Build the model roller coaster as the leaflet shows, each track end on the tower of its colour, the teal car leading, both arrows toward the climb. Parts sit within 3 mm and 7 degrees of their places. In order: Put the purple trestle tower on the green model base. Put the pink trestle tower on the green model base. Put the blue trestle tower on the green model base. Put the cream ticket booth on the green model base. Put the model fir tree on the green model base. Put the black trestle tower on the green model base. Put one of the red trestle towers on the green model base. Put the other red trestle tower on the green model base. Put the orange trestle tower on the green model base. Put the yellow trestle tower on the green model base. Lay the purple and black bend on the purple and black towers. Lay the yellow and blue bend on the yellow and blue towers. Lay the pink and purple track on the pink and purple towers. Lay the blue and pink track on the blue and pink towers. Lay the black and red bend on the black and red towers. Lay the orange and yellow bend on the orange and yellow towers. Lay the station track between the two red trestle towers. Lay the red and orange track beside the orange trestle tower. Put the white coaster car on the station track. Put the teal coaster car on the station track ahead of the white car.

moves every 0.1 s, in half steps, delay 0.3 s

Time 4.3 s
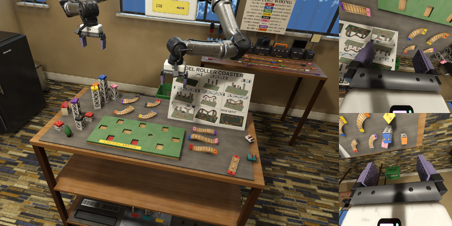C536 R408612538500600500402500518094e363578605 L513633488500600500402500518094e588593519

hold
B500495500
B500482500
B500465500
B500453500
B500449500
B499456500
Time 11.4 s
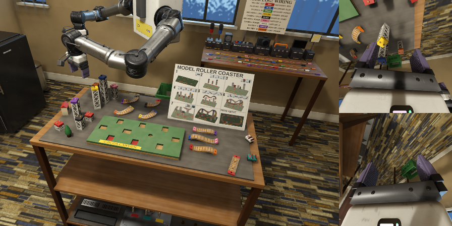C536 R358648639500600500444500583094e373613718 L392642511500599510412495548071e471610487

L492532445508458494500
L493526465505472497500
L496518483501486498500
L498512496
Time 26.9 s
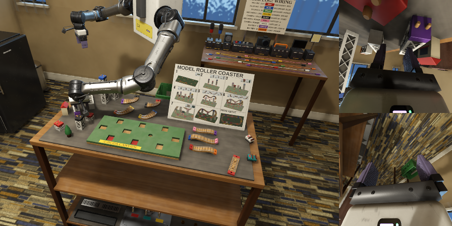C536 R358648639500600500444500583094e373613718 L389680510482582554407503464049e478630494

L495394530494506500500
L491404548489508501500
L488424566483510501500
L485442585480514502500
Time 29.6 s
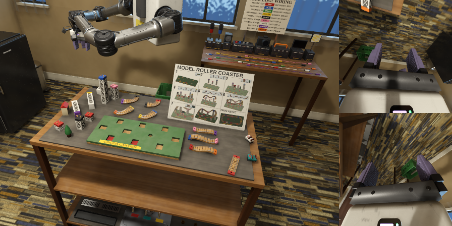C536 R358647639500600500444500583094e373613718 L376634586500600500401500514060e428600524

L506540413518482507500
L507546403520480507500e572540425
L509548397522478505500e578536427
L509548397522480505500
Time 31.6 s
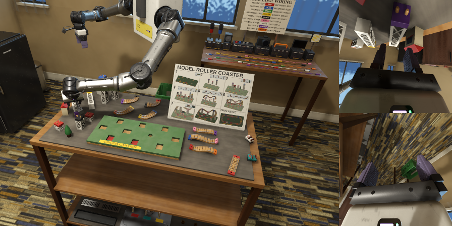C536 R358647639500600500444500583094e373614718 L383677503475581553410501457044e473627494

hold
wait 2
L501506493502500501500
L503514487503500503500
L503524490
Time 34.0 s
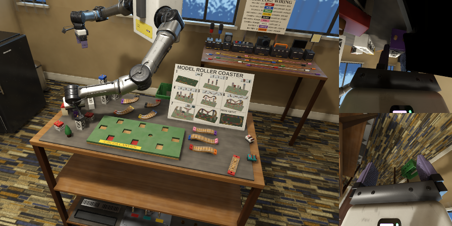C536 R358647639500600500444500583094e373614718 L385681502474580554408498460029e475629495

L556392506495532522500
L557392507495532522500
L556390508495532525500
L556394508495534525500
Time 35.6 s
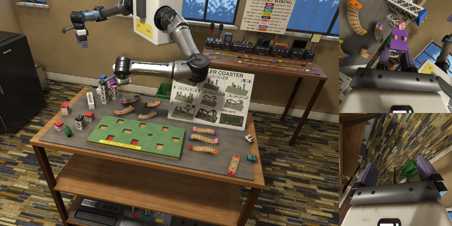C536 R358647639500600500444500583094e373613718 L449645511473570566474429565029e543604483

L606532515487552555500
L605532516486550554500
L605532516489550553500e528428519
L608532516487550555500e530448523
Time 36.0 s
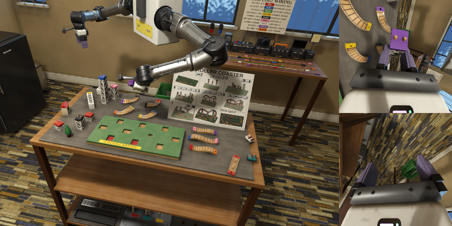C536 R358648639500600500444500583094e373613718 L472652515473566570527435571029e557583487

L610532516487550558500e527458523
L613534518486552559500e520464520
L605536516486548556500e515480516
L590538514488542551500
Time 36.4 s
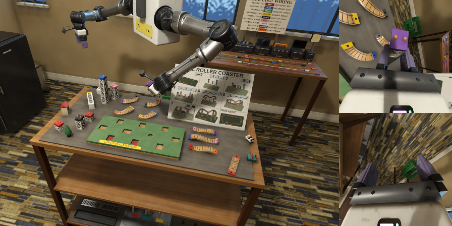C536 R358648639500600500444500583094e373613718 L494658518473562574571461559029e562570491

L572540511492532538500
L548538509495520525500
L523528504497510513500
L507520504
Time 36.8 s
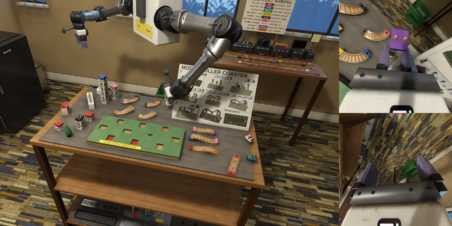C536 R358647639500600500444500583094e373613718 L513666521474558577593494537029e565568494

hold
L500506503
hold
hold
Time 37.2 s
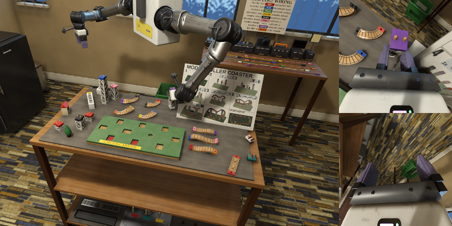C536 R358647639500600500444500583094e373613718 L516669521474558577595500532029e565570493

L500504503500500500511
hold
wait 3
L500502503
hold
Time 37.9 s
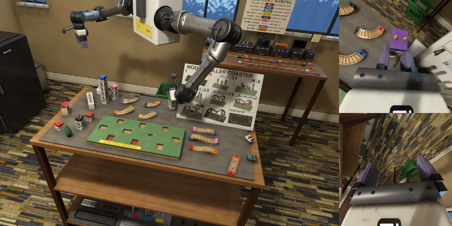C536 R358647639500600500444500583094e373613718 L516670521474558577595500532037e565570493

hold
hold
hold
L505492488
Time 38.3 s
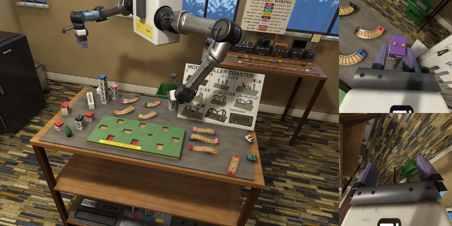C536 R358648639500600500444500583094e373613718 L516670521474558577595500532040e565570493

L510478477
L509456471
L507436474
L505416485
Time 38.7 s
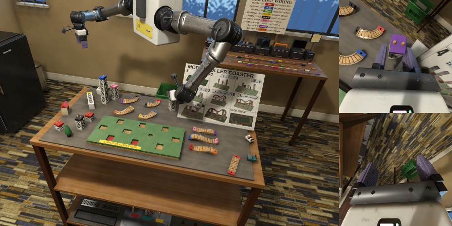C536 R358647639500600500444500583094e373613718 L517669520474558577595500532040e565568494

L501404496
L500394500
L499390502e515418553
L499390502e520430559
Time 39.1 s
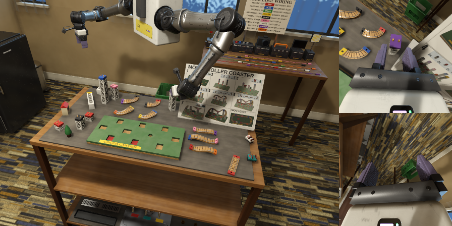C536 R358647639500600500444500583094e373613718 L518654516474559577595500532040e568555500

L499396502e526444565
L500410500
L500426500
L500446500
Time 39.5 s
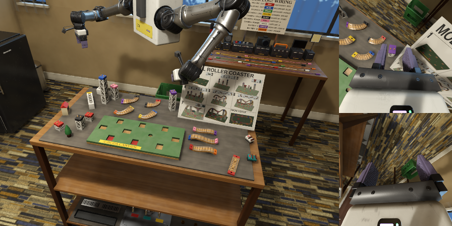C536 R358648639500600500444500583094e373613718 L518632516474559577595500532040e573540512

L499466502e513496522
L500484500
hold
hold
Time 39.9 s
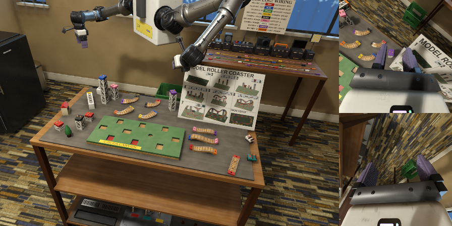C536 R358647639500600500444500583094e373613718 L518618516474559577595500532040e575535520

hold
hold
B496504500
B488512500
B479521500
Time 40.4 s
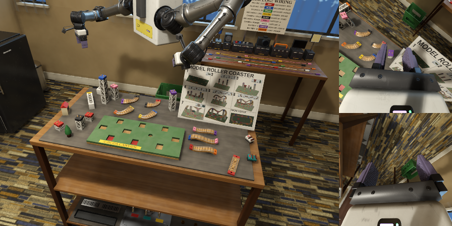C536 R358648639500600500444500583094e373613718 L518617516474558577595500532040e576535520

B471529500
B464536500
B458541500
B454545500
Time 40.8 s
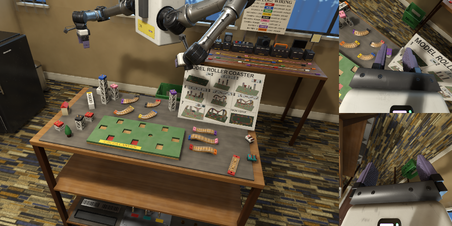C536 R365647637500600500444500583094e384613716 L526617515474558577595500532040e586535518

B452548500
B452548500
B453547500
B455544500
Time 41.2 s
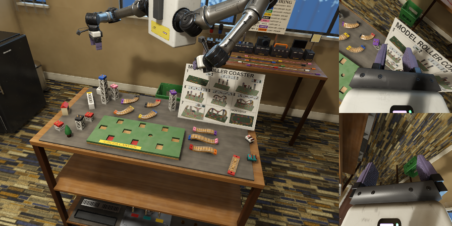C536 R390647633500600500444500583094e409613711 L550617510474558577595500532040e612535513

B459540500
L499500502 B465535500
B472528500
B480520500
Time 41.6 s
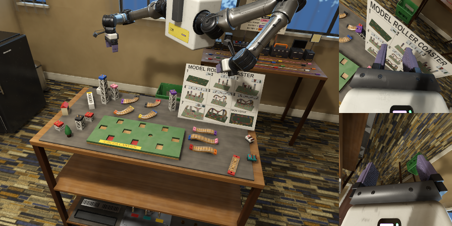C536 R417648628500600500444500583094e435613706 L577617505474558577595500532040e638535509

B489511500
hold
hold
hold
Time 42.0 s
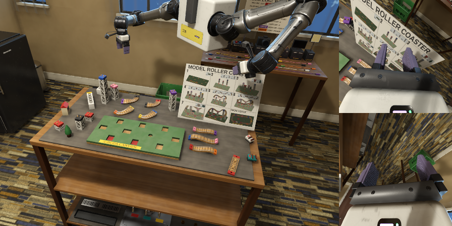C536 R432648625500600500444500583094e448613704 L592617502474558577595500532040e650535506

hold
hold
hold
hold
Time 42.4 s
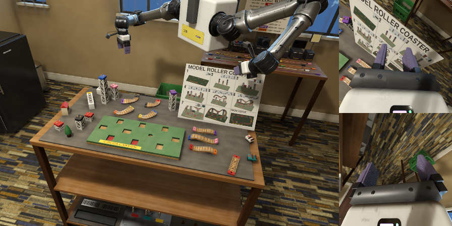C536 R432647625500600500444500583094e447613704 L592617502474558577595500532040e650535506

L493504496500498494500
L485508493498494490500
L487508494497496492500e507516495
Le526534507
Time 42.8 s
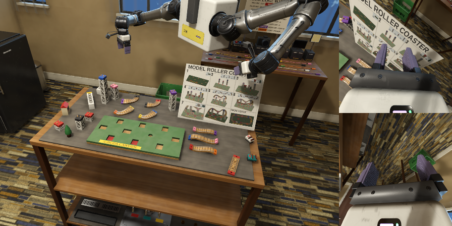C536 R432647625500600500444500583094e448613704 L592617502474558577595499532040e650535506

Le536544513
Le535546511
Le533548510
Le531548510
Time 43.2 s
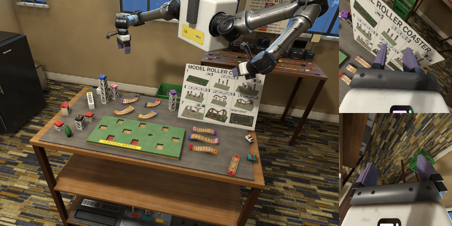C536 R432648625500600500444500583094e448614704 L590618501475561575594495535040e654541506

Le528550511
L500500500e525548511
Le523550510
Le522552508
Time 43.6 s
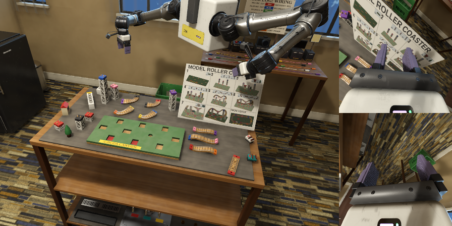C536 R432648625500600500444500583094e448614704 L590618501475561575594496535040e660551508

Le519550508
Le516550509
Le516554509
Le515558507
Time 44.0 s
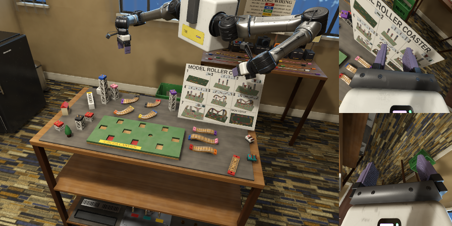C536 R432647625500600500444500583094e448613704 L590618501475561575594496535040e664561510

L487506494498494493514e501542493
L460522482492486475500e480518459
L433534471488476458500e457502427
L411540469484470452500e436500406
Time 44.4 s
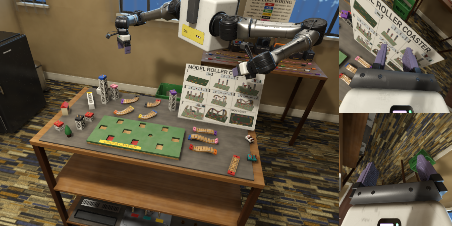C536 R432647625500600500444500583094e448613704 L590618501475561575594495535040e667572511

L399544474482466450500
L392542484481464452500
L389540494480462456500
L387538506479462461500
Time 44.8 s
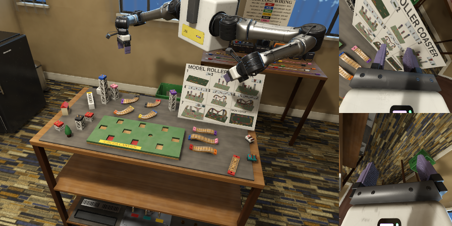C536 R432648625500600500444500583094e448614704 L575625495482573566581473552052e655573493

L389538518477462462500
L395538531477462462500
L398538542477458465500
L403538551475456468500e360548448
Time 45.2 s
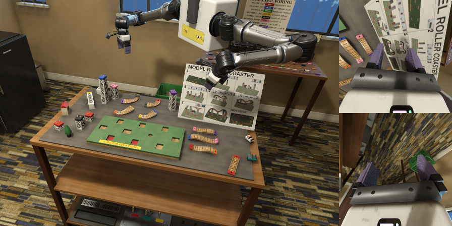C536 R432648625500600500444500583094e448614704 L553634495492586551554461575054e634581474

L413538562472456468500e349546461
L419538570468452467500
L432542573466450469500
L446544572465450473500
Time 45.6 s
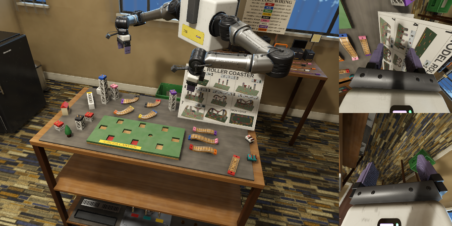C536 R432648625500600500444500583094e448613704 L532642504503594534520466592054e604592463

L462540560469454478500e375528511
L476534543475464484500e407518513
L488524524484478491500e446512511
L494516510493490496500e476508506
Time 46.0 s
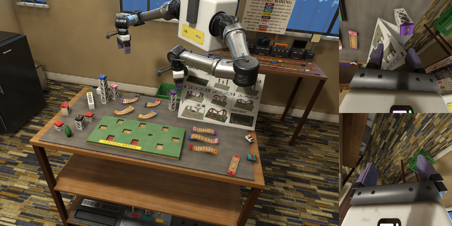C536 R432647625500600500444500583094e448613704 L519650518515598514481489598054e574601462

L500510503
hold
hold
hold
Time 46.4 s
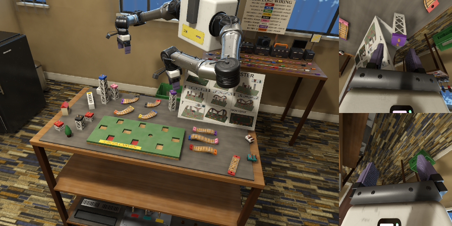C536 R432647625500600500444500583094e448613704 L516655523519598507467500595054e566603464

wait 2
L498506511501500498500
L497514521
L497524519
L499532507
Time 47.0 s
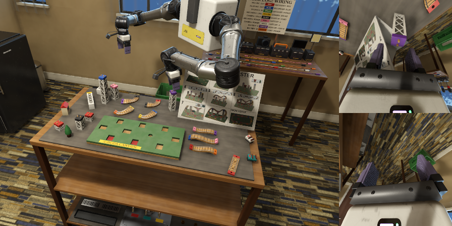C536 R432648625500600500444500583094e448613704 L516655523519598507468500595054e566603464

L502536501
L501534498500500500489
L500528500
L502520501
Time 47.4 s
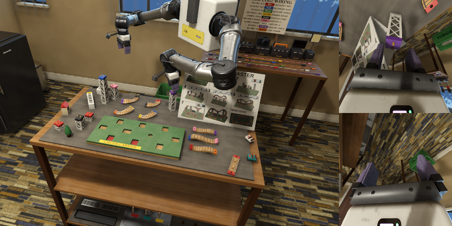C536 R432647625500600500444500583094e448613704 L516661526520598507468500595054e564607465

L502512501
hold
hold
L500502500499500502460
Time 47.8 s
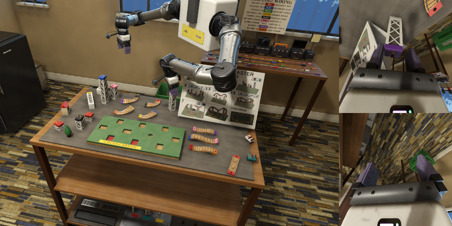C536 R432647625500600500444500583094e448613704 L516666526521598508468499595052e564609466

L500502500499500502460
L500500500499500502490
L500500500499500502490
L500500500499500502490
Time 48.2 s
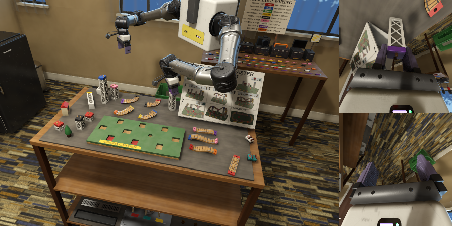C536 R432648625500600500444500583094e448613704 L516666526521598508468499595036e565609466

hold
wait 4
L497492500
L494482498500502500500
L478470486500504500500
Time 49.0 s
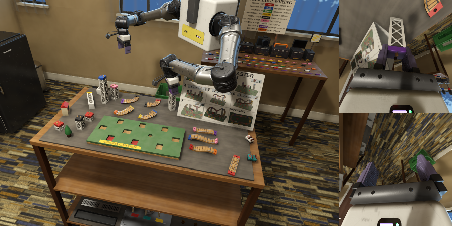C536 R432647625500600500444500583094e448613704 L516666526520598508468499595036e565609466

L458464475500508500500
L432464460499514502500
L414470450499518502500e454470505
L403478444499520502500
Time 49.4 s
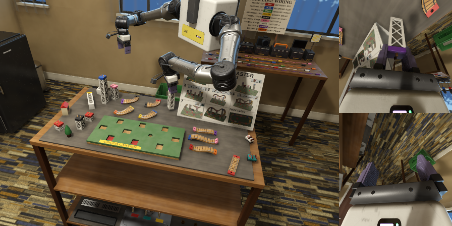C536 R432648625500600500444500583094e448613704 L512661523520598507471499596036e562606466

L399484440499522502500
L397490438499522502500
L397496438499522502500
L397500438499522502500
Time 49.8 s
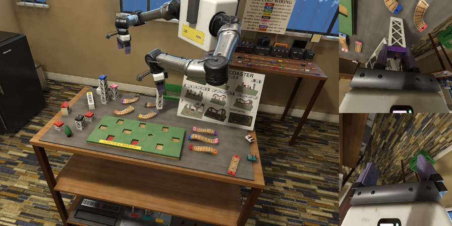C536 R432648625500600500444500583094e448613704 L493656512520598504485499599036e552601467

L397500438499522502500e429488534
L396500437499522502500e424486540
L397500438499522502500e423490547
L405504445499520502500e423494553
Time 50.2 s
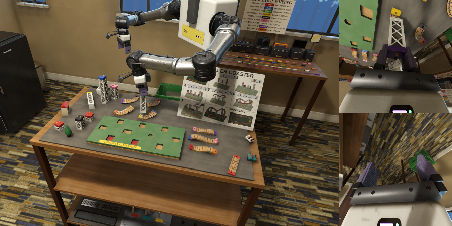C536 R432648625500600500444500583094e448613704 L472655499521598501500499600036e539599473

L417508453497518500500
L439514464497514500500
L463516476
L484516489499504502500
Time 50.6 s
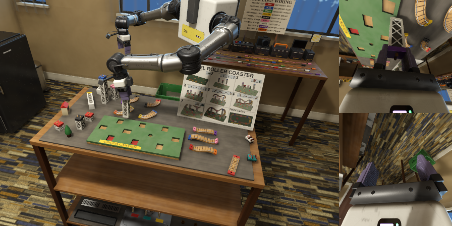C536 R432648625500600500444500583094e448614704 L452656488521598498514499599036e523598484

L495514496
hold
hold
hold
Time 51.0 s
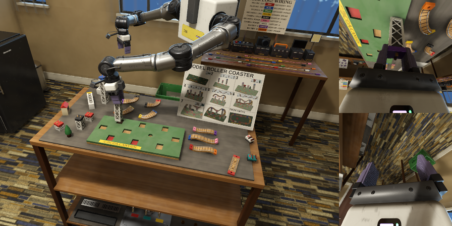C536 R432648625500600500444500583094e448613704 L447659484520598496519500598036e518599489

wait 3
L503500500
L506500500
L507502501
L506502500
L503500500
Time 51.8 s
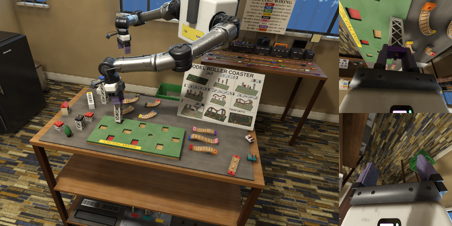C536 R432648625500600500444500583094e448613704 L447659484520598496518500598036e519599488

hold
hold
hold
hold
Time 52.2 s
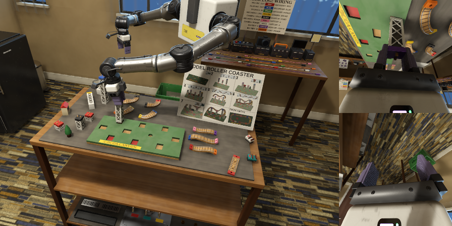C536 R432648625500600500444500583094e448613704 L448659484520598496518500598036e520599487

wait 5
L503494503501498498500
L510486506504492498500
L532478515508476499500
L557476525514460499500
L585482539522442495500e586508437
L605484550529428491500e604516434
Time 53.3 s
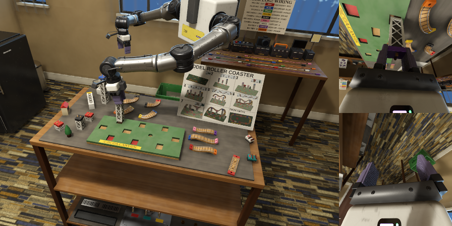C536 R432647625500600500444500583094e448613704 L450657486521598499514498599036e522599485

L616486555533420483500e617520437
L619486555534420476500
L618486556534422469500
L618486556536424465500
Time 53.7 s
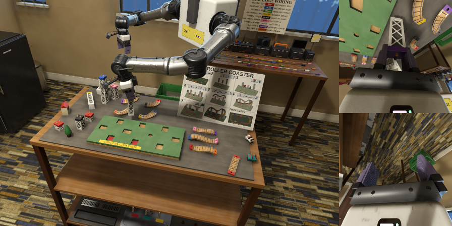C536 R432647625500600500444500583094e448613704 L468653494519595523471483594036e542602472

L616492555536428457500
L616498552535434453500e613508481
L604512547532444454500
L587524540528454458500
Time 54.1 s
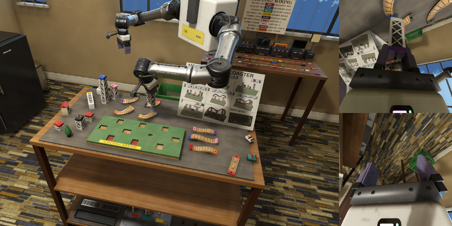C536 R432647625500600500444500583094e448613704 L492650506517582555423476559036e567606465

L557532528519470469500
L534532516511484481500
L515524507505492491500
L504516501
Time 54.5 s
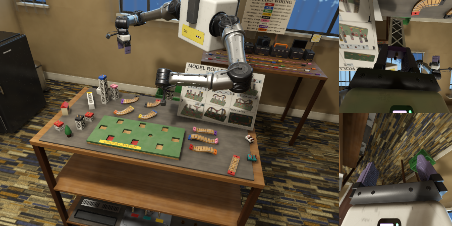C536 R432648625500600500444500583094e448613704 L511653515515563576403495523036e584608464

hold
hold
L500500500
hold
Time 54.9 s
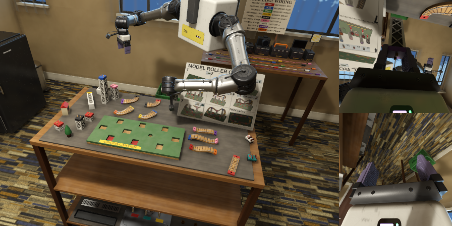C536 R432648625500600500444500583094e448613704 L514658516514560579402500518036e585610464

L500500500500500500511
hold
hold
hold
hold
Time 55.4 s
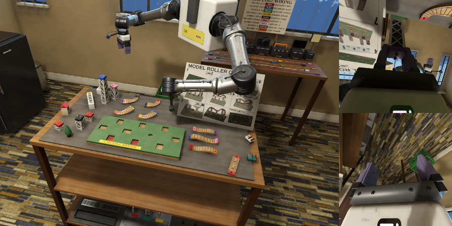C536 R432648625500600500444500583094e448613704 L514658516514560579402500518042e585610464

hold
L500498500497500500500
L500494500492500501508
L500488497480500504500
